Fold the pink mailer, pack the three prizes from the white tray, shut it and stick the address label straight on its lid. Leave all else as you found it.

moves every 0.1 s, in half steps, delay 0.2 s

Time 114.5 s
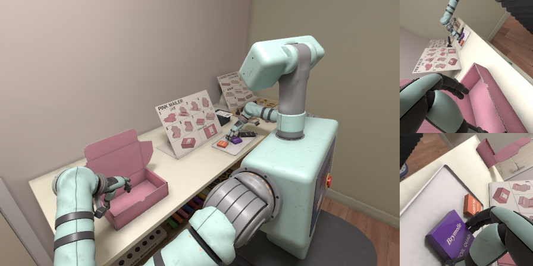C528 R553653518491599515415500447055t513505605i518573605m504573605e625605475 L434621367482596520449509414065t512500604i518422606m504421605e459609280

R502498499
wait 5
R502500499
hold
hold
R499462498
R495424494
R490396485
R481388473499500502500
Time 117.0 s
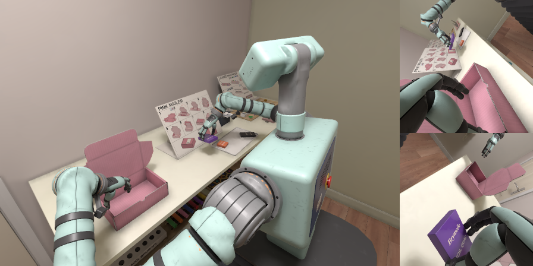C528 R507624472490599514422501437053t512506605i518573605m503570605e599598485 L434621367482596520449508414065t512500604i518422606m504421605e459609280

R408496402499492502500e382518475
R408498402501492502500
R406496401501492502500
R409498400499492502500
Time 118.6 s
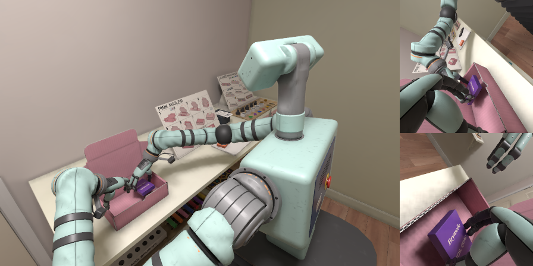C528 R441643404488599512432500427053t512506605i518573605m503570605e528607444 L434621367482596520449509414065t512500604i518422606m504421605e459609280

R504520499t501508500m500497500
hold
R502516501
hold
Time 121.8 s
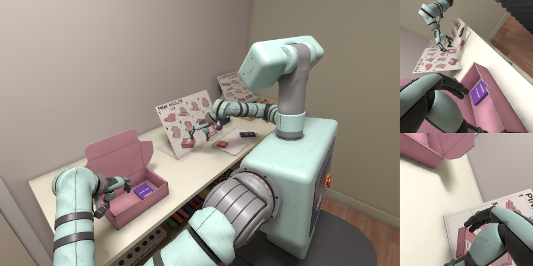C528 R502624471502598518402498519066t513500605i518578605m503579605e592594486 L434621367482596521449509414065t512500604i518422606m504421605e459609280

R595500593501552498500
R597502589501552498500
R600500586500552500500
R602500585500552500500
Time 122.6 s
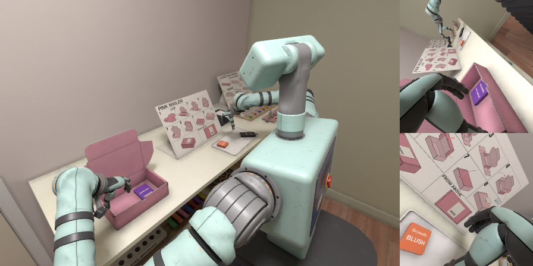C528 R544625510514599510444500583066t513500605i518578605m503579605e625572480 L434621367482596521449509414065t512500604i518422606m504421605e459609280

R603506574501546498500
R593530565501542498500
R576556552501534498500
R545568530501520498500
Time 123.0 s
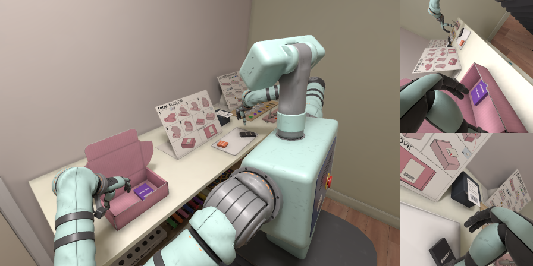C528 R566626526517599504477500597066t513500605i518578605m503579605e631560474 L434621367482596521449509414065t512500604i518422606m504421605e459609280

R516568509
R502542499
R499512496502500501500
hold
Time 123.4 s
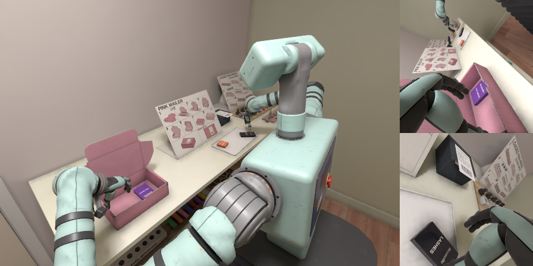C528 R577639534518598501493501600066t513500605i518578605m503579605e631567476 L434621367482596520449509414065t512500604i518422606m504421605e459609280

hold
hold
hold
R504524501500498500500t500504500i500496500m500495500
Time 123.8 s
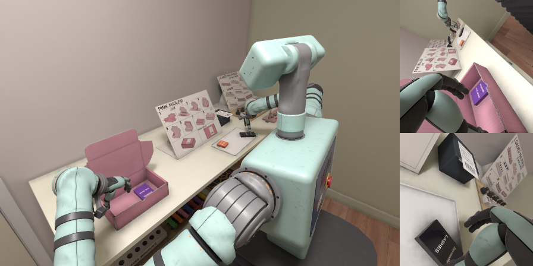C528 R576641533518598501493500600066t513500605i518578605m503579605e631568476 L434621367482596520449509414065t512500604i518422606m504421605e459609280

R508548500
R508550500
R504542499t500503500i500496500m500499500
R501524498t499501500i500499500
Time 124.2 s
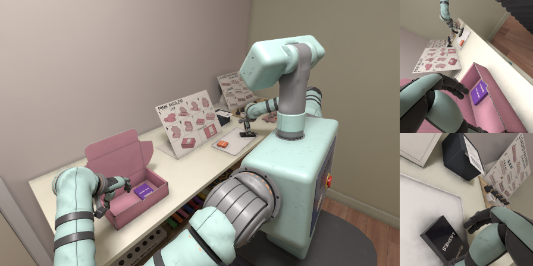C528 R577648534518598501493500600059t513503605i518575605m503575605e631572476 L434621367482596520449509414065t512500604i518422606m504421605e459609280

hold
hold
hold
hold
hold
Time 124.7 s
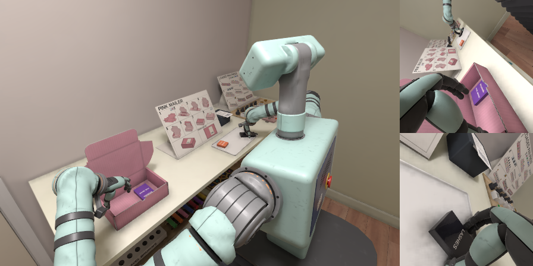C528 R577653534518598501493500600057t513505605i518574605m503574605e631577477 L434621367482596520449509414065t512500604i518422606m504421605e459609280

hold
hold
R501494498
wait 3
R502498499t500504500i500494500m500495500
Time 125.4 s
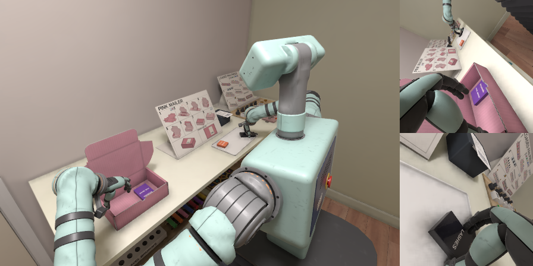C528 R577653534518598501493500600057t512505605i518574605m503574605e631577477 L434621367482596520449509414065t512500604i518422606m504421605e459609280

hold
Ri500494500m500495500
R501498498t500503500i500495500m500495500
Rt500503500i500495500m500495500
Rt500504500i500495500m500495500
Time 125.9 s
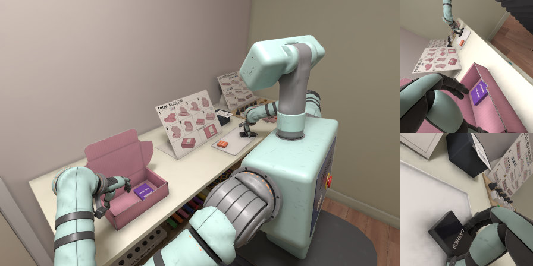C528 R577653534518598501493500600047t513508605i517567605m504569605e631577477 L434621367482596520449509414065t512500604i518422606m504421605e459609280

Rt500499500i500501500m500495500
Rt500501500i500499500m500499500
Rt501506500i500497500
Rt501510499i500495499m500499499
Rm500498499
Rt500509499i500494499m500496499
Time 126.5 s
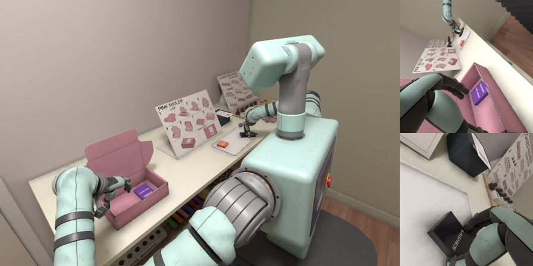C528 R577653534518598501493500600043t513509605i518564605m504565606e631577477 L434621367482596520449509414065t512500604i518422606m504421605e459609280

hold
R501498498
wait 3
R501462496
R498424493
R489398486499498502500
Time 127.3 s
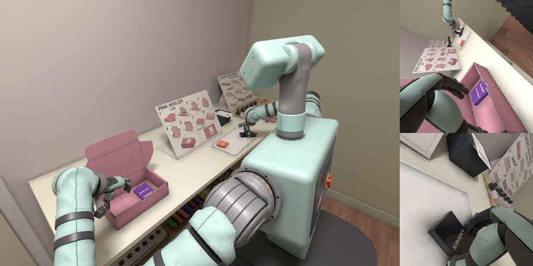C528 R577653534518598501493500600042t513510605i518564605m504565605e631577477 L434621367482596520449509414065t512500604i518422606m504421605e459609280

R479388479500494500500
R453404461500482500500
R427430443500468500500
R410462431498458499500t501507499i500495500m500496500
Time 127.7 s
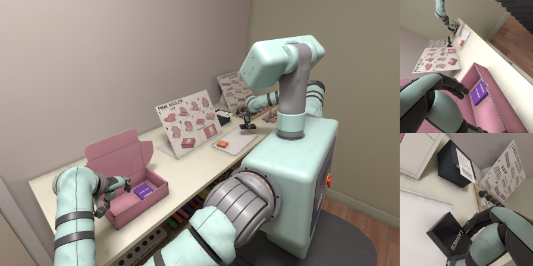C528 R575637532517599502491500600042t513510605i518564605m504565605e631562474 L434621367482596520449508414065t512500604i518422606m504421605e459609280

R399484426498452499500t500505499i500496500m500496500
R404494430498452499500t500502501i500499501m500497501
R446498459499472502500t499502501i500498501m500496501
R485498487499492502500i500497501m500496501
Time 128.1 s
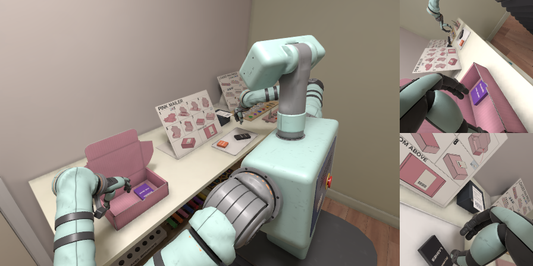C528 R556624518517598507462500593025t513520603i518557604m504559605e629565476 L434621367482596520449509414065t512500604i518422606m504421605e459609280

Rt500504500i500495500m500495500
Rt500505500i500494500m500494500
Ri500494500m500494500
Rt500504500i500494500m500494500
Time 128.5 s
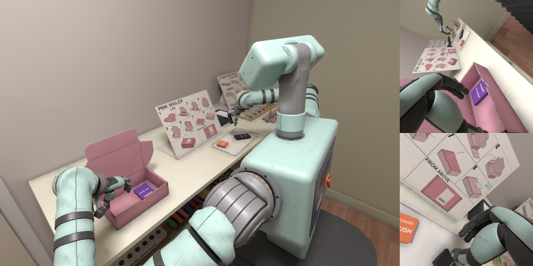C528 R549624513516598509451500587019t513522604i518554606m504554606e627569478 L434621367482596520449509414065t512500604i518422606m504421605e459609280

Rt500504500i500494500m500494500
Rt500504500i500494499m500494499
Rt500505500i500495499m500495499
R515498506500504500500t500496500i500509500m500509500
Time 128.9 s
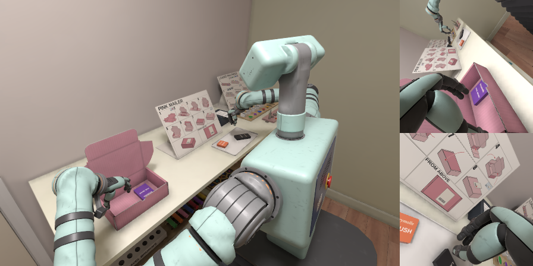C528 R548624513515598508451500587007t513527604i518547606m504547606e627569478 L434621367482596520449509414065t512500604i518422606m504421605e459609280

R535500523500512500500t500489500i500517500m500516500
R557502540500520500500t500484500i500520500m500520500
R574508553500526500500t500482500i500520500m500516500
R573526551502524501500t500484500i500516500m500516500
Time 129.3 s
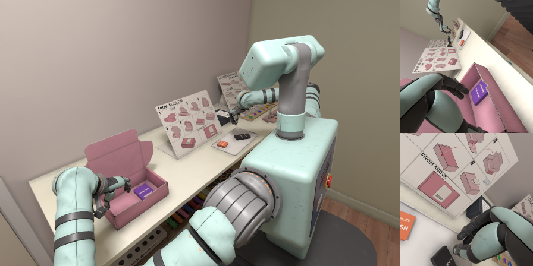C528 R552625515516598508454500589013t513526605i518551605m504552605e628567477 L434621367482596520449509414065t512500604i518422606m504421605e459609280

R556554537502518501500m500510500
R533566522500512500500
R514562508
R504544499
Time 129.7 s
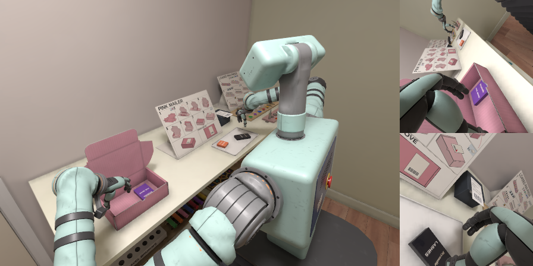C528 R566631525516599505470500595053t513507605i518573605m503572605e631561474 L434621367482596521449509414065t512500604i518422606m504421605e459609280

hold
R501500496
hold
hold
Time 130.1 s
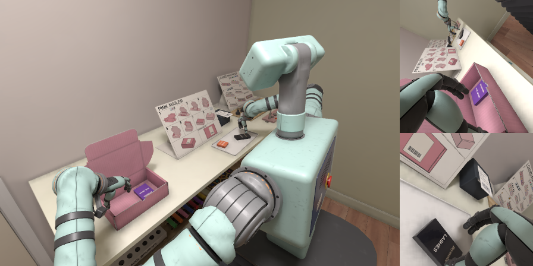C528 R568641527517599504472500596056t513505605i518574605m503573605e631569476 L434621367482596520449509414065t512500604i518422606m504421605e459609280

R500516500
R500534500
R500538500
R500534500502500501500
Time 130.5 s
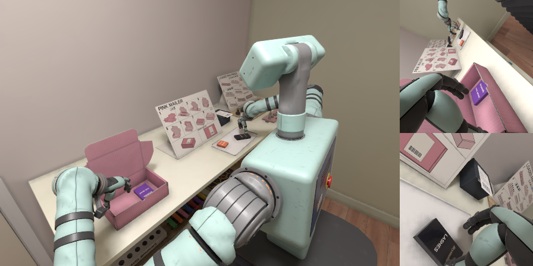C528 R567643527517598505472500596056t513505605i518574605m503573605e631570476 L434621367482596520449509414065t512500604i518422606m504421605e459609280

R502530499
R503526497
R501514498
R501502498
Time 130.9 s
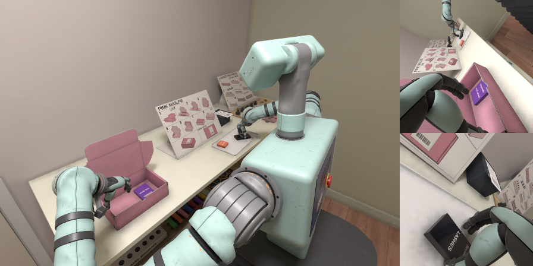C528 R567651527517598505472500596056t513505605i518574605m503573605e631577477 L434621367482596520449509414065t512500604i518422606m504421605e459609280

hold
hold
Rt500502500i500497500m500497500
R502500499t500505500i500495500m500495500
Rm500495500
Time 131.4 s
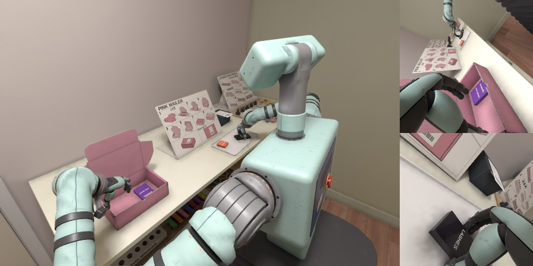C528 R567653527516598505472499596056t513505605i517574605m503573605e631579477 L434621367482596520449509414065t512500604i518422606m504421605e459609280

Rt500505500i500495500m500495500
Rt500504500i501495500m500495500
Rt500504500i501495500m500495500
Rt500504500i500495500m500495500
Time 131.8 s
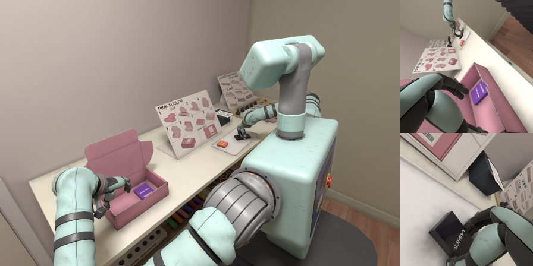C528 R567653527516598506472499596049t512508605i517571605m504568605e631579477 L434621367482596521449509414065t512500604i518422606m504421605e459609280

Rt500499500i500495500m500500499
Ri500495500m500501500
Ri500495500
hold
Ri500495500
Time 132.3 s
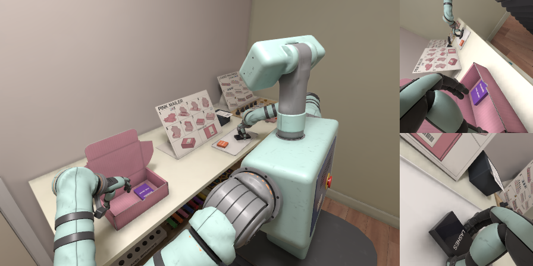C528 R567653527516598506472499596046t512508605i517568605m503566605e631579477 L434621367482596520449509414065t512500604i518422606m504421605e459609280

hold
R502502499i500495500
hold
Ri500495500
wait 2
Ri501495500
Rt500502500i501498500m500499500
Rt501506499i500496499m500497499
Rt501509499i500494499m500496499
hold
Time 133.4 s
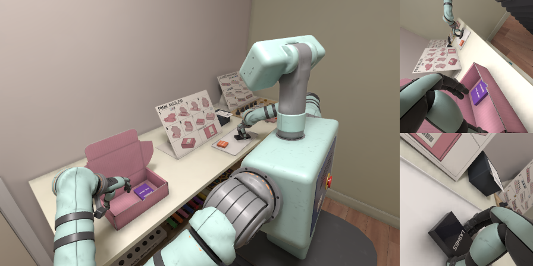C528 R567653527516598506472499596045t512508605i517565606m503566606e631579477 L434621367482596521449509414065t512500604i518422606m504421605e459609280

Rt500508499i500492499m500496499
Rt500507500
hold
R502504499
hold
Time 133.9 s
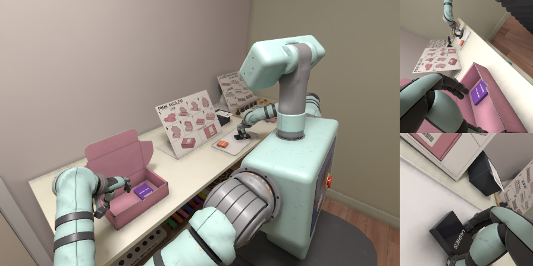C528 R567653527516598506472499596042t513510604i517565605m503565605e631579477 L434621367482596521449509414065t512500604i518422606m504421605e459609280

hold
R501472496
R500436494
R491402487
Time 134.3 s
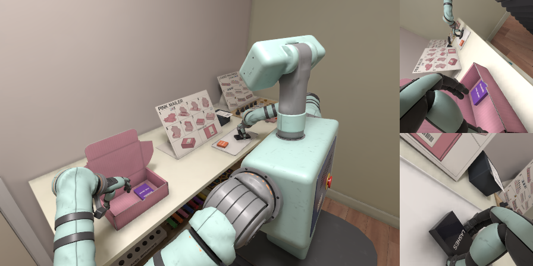C528 R567653527516599505472499596042t513510604i517564605m503564605e631580477 L434621367482596520449509414065t512500604i518422606m504421605e459609280

R480386477500494500500t500509499
R452398457500480500500
R425426438498466499500
R407458426498456499500
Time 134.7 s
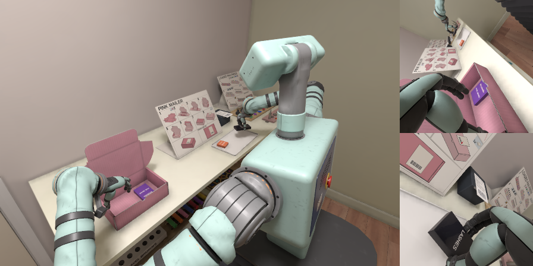C528 R564633523516598506468499595042t513509604i517563605m503564605e631565475 L434621367482596520449509414065t512500604i518422606m504421605e459609280

R398482422500450500500
R395492419500448500500
R396494415499446502500
R397494411499446502500
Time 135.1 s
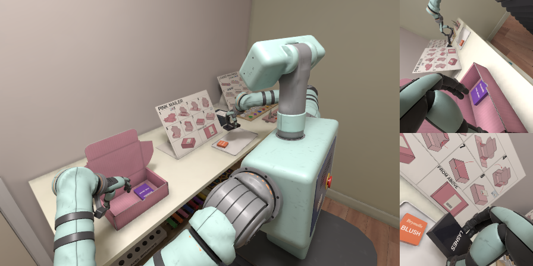C528 R546625510514598511443500582042t513509604i517563605m503564605e627571478 L434621367482596520449509414065t512500604i518422606m504421605e459609280

R400494408500446500500
R403496406500444500500
R405498405498444501500
R408496402498444501500
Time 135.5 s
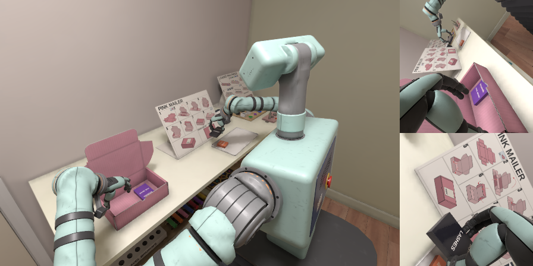C528 R520624488509598516412500548042t513509604i517563605m503564605e612586484 L434621367482596520449508414065t512500604i518422606m504421605e459609280

R411496400499444502500
R414498397499444502500
R416498396498444501500
R418498396498444501500
